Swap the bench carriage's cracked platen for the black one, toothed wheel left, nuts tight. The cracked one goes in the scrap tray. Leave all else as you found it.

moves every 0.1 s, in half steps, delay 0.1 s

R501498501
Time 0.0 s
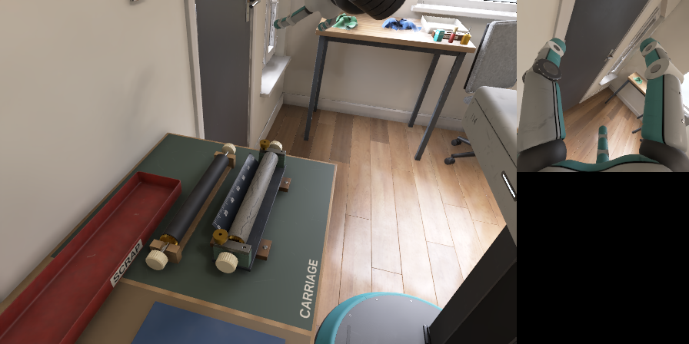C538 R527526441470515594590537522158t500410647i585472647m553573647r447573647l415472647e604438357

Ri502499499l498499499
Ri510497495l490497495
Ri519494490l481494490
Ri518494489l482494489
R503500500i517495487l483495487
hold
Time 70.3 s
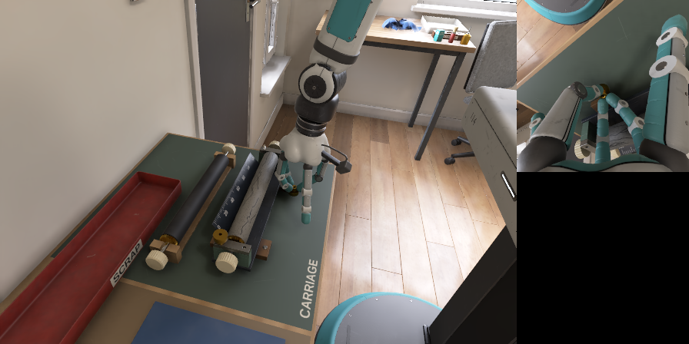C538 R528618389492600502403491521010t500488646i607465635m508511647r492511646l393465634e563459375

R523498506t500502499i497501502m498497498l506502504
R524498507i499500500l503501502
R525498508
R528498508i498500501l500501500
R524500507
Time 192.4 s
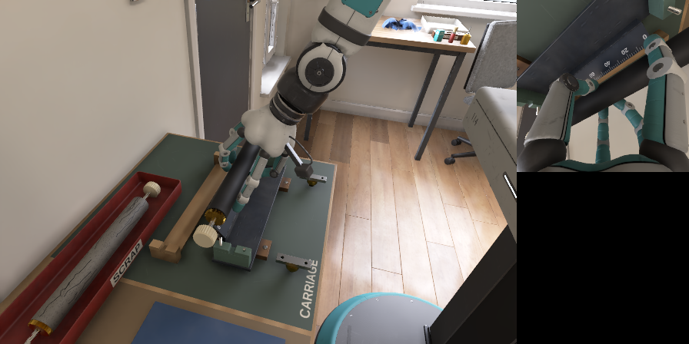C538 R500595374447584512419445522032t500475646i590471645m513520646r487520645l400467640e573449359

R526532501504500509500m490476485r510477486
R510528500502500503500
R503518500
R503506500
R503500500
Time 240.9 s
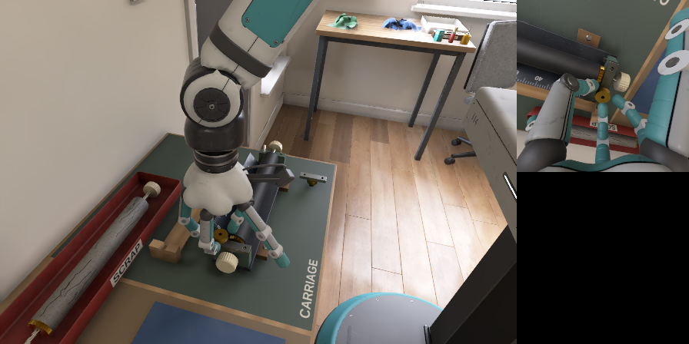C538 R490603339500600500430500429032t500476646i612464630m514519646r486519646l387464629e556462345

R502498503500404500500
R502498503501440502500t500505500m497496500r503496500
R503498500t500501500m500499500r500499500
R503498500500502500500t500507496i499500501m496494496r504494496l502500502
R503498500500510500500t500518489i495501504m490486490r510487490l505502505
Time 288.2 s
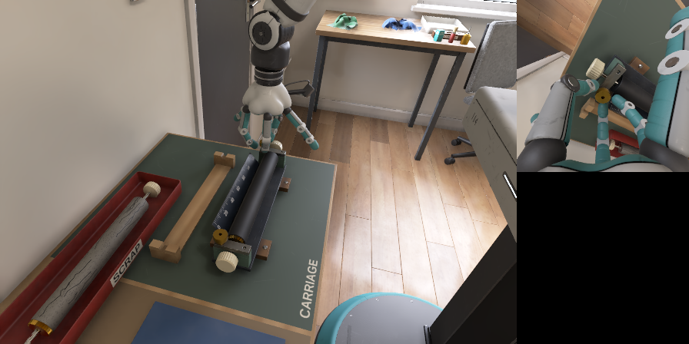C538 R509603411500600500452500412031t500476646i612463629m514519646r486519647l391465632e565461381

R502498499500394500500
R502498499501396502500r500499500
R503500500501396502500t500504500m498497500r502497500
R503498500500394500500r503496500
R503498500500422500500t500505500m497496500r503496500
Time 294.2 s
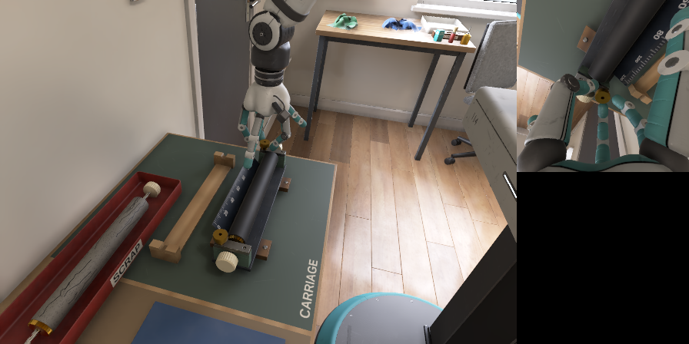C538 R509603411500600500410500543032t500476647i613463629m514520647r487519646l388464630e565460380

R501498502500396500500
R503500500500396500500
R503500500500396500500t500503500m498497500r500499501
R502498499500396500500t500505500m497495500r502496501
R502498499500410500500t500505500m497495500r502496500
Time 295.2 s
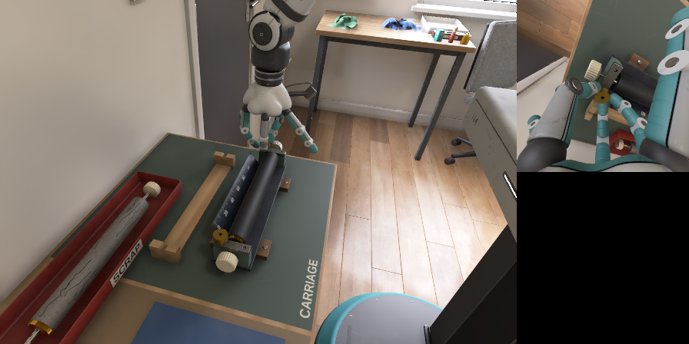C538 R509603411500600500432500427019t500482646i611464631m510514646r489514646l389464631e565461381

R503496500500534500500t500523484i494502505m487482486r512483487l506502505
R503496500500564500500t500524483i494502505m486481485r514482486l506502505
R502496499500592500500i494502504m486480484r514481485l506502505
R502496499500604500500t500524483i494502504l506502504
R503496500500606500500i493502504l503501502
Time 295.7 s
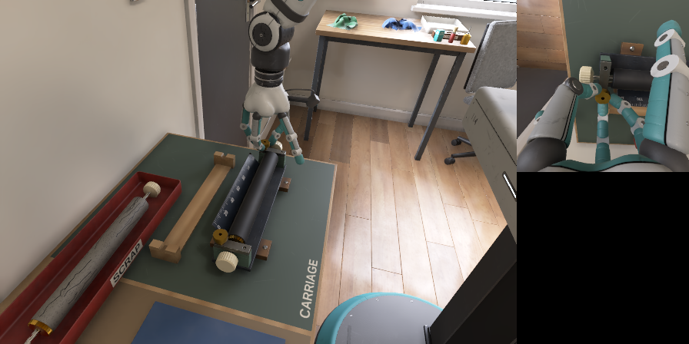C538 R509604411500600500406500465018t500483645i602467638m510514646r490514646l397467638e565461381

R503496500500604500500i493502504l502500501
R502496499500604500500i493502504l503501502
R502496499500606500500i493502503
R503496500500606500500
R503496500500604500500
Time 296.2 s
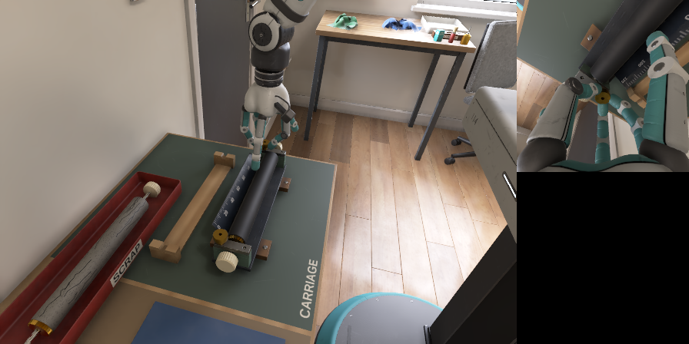C538 R509604411500600500419500559018t500483645i592470644m510514646r490514646l403468642e565461381

R502496499500604500500
R502496499500606500500
R502496499500606500500
R502496499500606500500
R502496499500604500500
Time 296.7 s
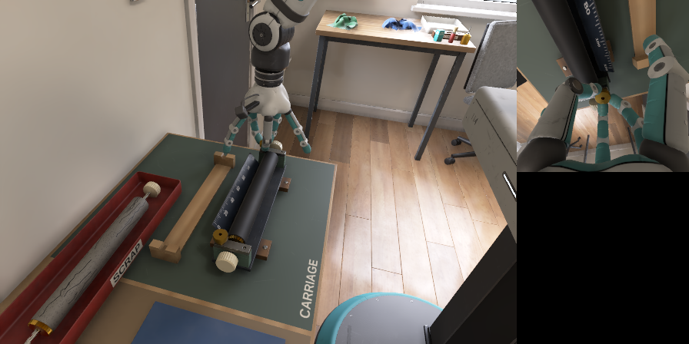C538 R509604411500600500515500599018t500483645i589471645m510514646r490514645l404469642e565461381

R502496499500604500500
R503496500500606500500
R501496502500606500500
R500496500500602500500
R500496500500590500500
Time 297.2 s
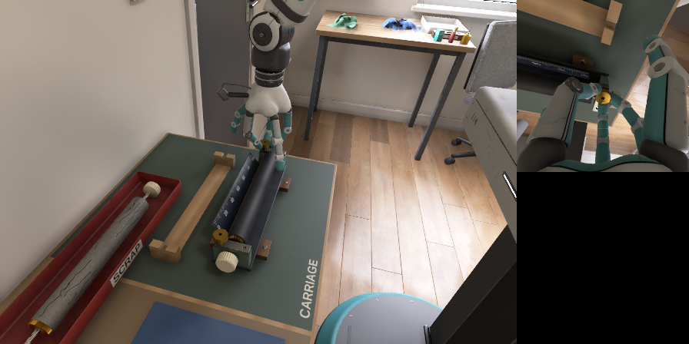C538 R509604411500600499586500551018t500483645i589471645m511514646r490514645l404469642e565461381

R501496502501576502500
R503496500500564500500
R502496499500554500500t500523484i500500501m482484484r510478485
R502496499500544500500
R503496500500532500500m479485484r508477485
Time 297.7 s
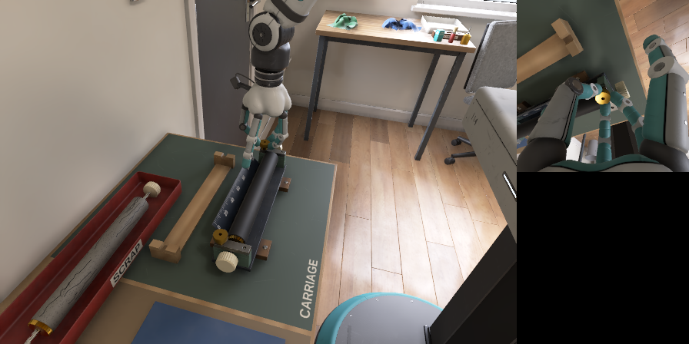C538 R509604412500600500599500485018t500484645i589471645m514511645r493516645l404469642e565461381

R503496500500516500500
Rm479486485
hold
hold
Rt501523484m478486484r508476484
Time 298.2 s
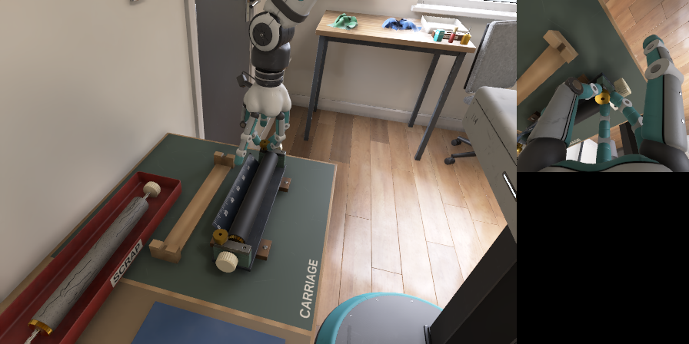C538 R509604412500600500596500471018t500484645i589471645m513511645r493516645l404469642e565461381

hold
R502494499
Rt501523484m478487484r508476484
Rt501523484
Rt501523484
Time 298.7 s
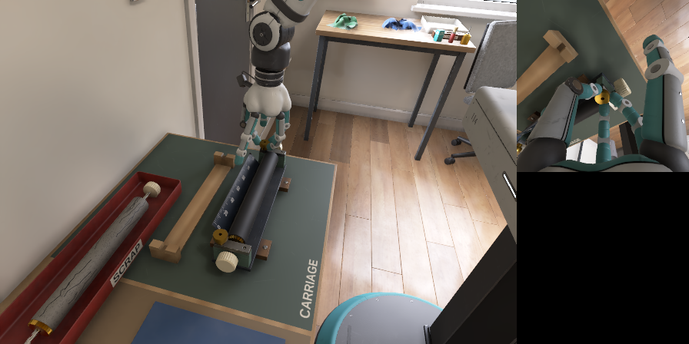C538 R509604412500600500596500471018t500484645i589471645m512512645r491516646l404469642e565461381

R502494496t501523485r509476484
Rt501521487m482485486r511480486
Rt501510495m491494495r504490495
Rt500500499m499500500r500501500
Rt500500499m500501500
Rt500500499r499500500
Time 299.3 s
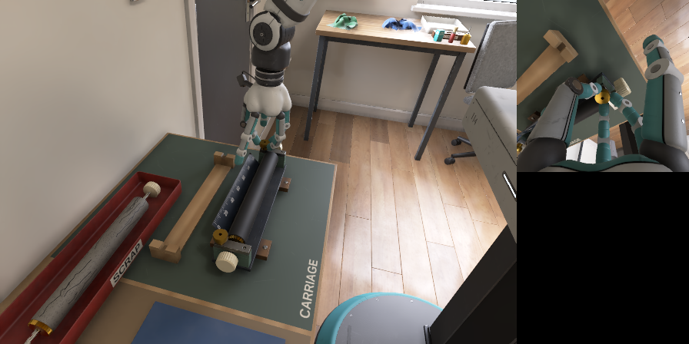C538 R509603412500600500596500471021t500482646i589471645m514513646r491517646l404469642e565460381

Rt500500499m499501499r499500500
Rt500499500m499501499r498501500
Rt500498500m500502499r498502500
Rm500502499
hold
Rt500501500i504499498l497499498
R501484502t500497501i513496492m502504501r497502500l491497493
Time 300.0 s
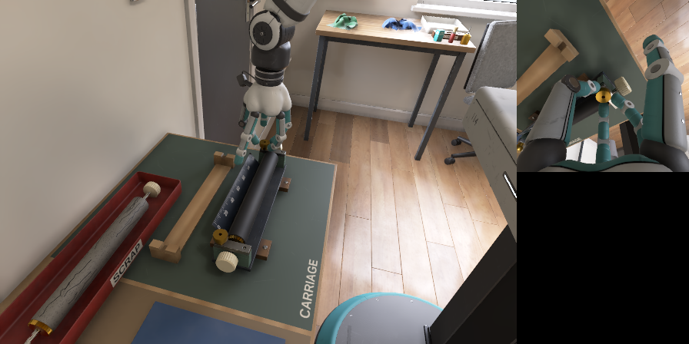C538 R509603411500600500596500471027t500479645i590471645m514516645r488519646l403469642e565460381

R501466502t500498501i513496492m500503501r498501500l488496491
R500458500504500505500t500494501i513496491m502505501r496503501l490497492
R499460498507498510500t500498501i512496491m500502501r499501501l492497493
R494468499508498514500t500495500i509497493m502504500r497503500l494498495
R494478499510496517500t500499500i507498495m500501500r499500500
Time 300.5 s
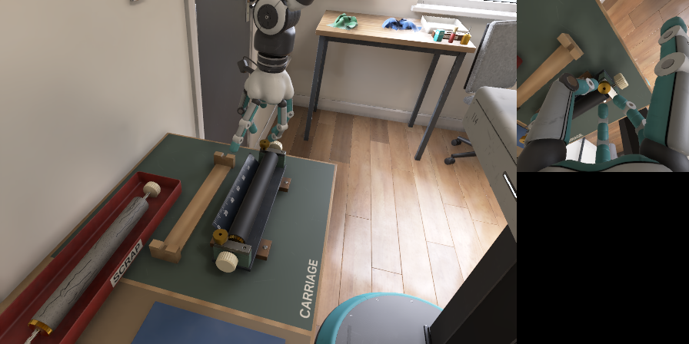C538 R509595411495600503596506472035t500475647i608465633m515521647r485521647l390464632e570456378

R494484499511496519500t500496500m502503500r498503500
R493486497512496521500t500499500m501501500r499501500
R493486497514496522500t500496500m503503500r497504500
R495488496514496522500t500499500i502499498m501501500r499501500
R496486495512496523500t500496500i502499498m502503500r498503500
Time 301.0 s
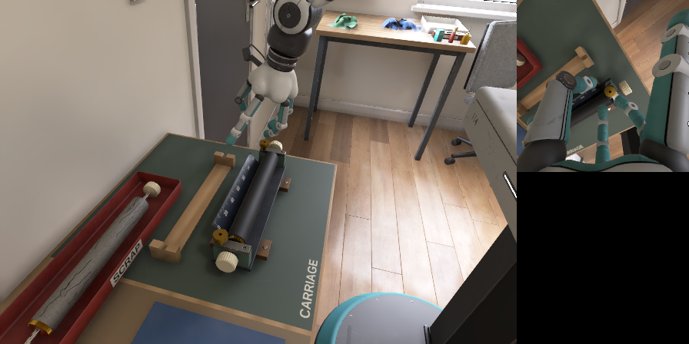C538 R506590411474595515593529478044t500470647i611464631m518524646r482524647l387463629e577450373

R497484492512494523500t500499500m500501500r500501500
R499482491513494525500t500496500m502503500r498503500
R499482491513496525500t500499500m501501500r499501500
R501478492513496525500t500496500m503503500r497503500
R503474488513494525500t500499500m501501500r499501500
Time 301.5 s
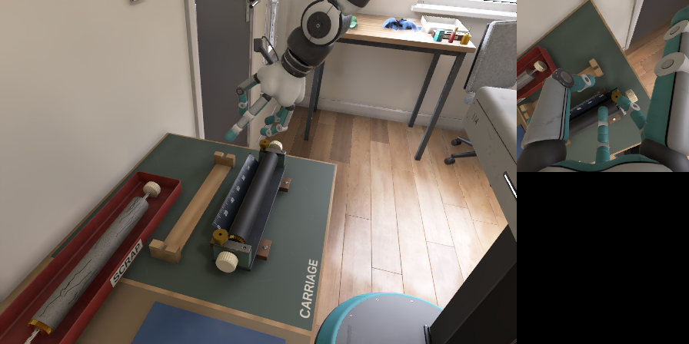C538 R504586409455586523586549486050t500467647i613463629m519526646r481527647l387463629e581447370

R507472485512494523500t500497500m502503500r498503500
R507470485512496523500t500499500m500501500r499501500
R506472488511496522500t500496500m502504500r498504500
R506476488510496520500t500499500m501501500r500501500
R506482491508498514500t500497500m502503500r498503500
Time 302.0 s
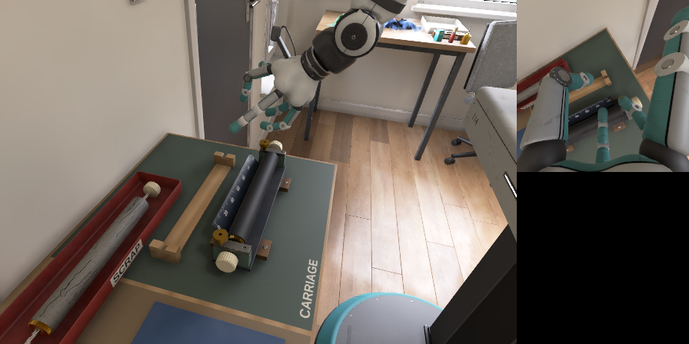C538 R505578405435570530573569497059t500462647i613463629m522530647r478530647l387463629e587443366

R506488495503498508500t500494500m504505500r496505500
R504494499t500491500m506508500r494508500
R503496500501500502500t500490500m507509500r493509500
Rt500493500
hold
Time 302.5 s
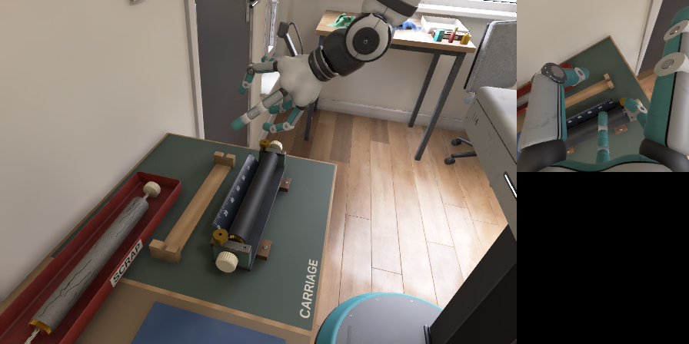C538 R505576405432567531570571499080t500452647i613463629m528539647r472539647l387463629e588443366

Rr499501500
hold
R501500502
R501502502
hold
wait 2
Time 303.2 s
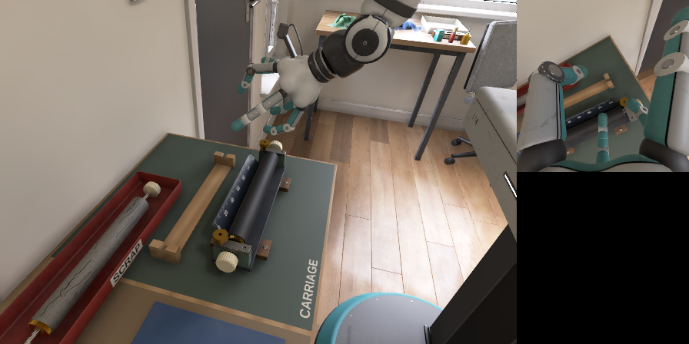C538 R505577405433567531570571499085t500450647i613463629m530541647r470541647l387463629e588443366

hold
hold
hold
hold
hold
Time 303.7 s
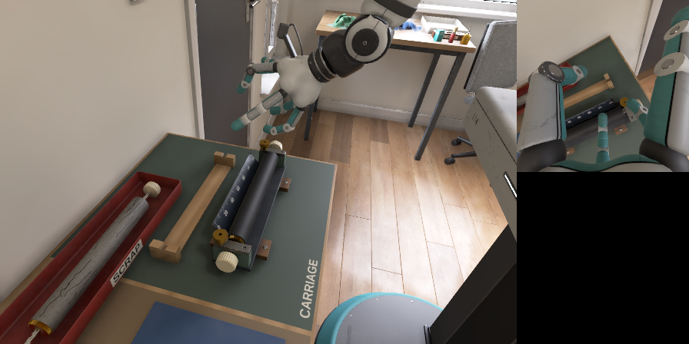C538 R505577405433567531570571499085t500450647i613463629m530541647r470541647l387463629e588443366

hold
hold
hold
hold
hold
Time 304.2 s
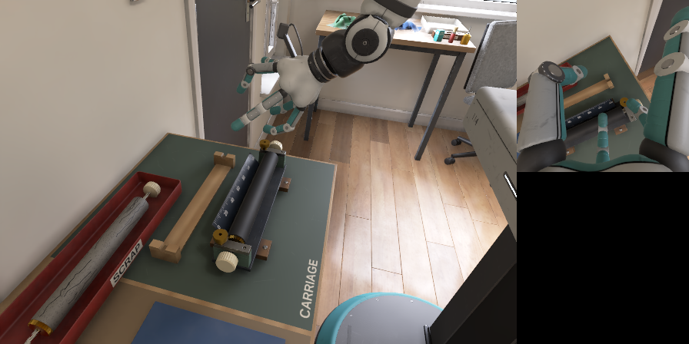C538 R505577405432567531570571499085t500450647i613463629m530541647r470541647l387463629e588443366

done
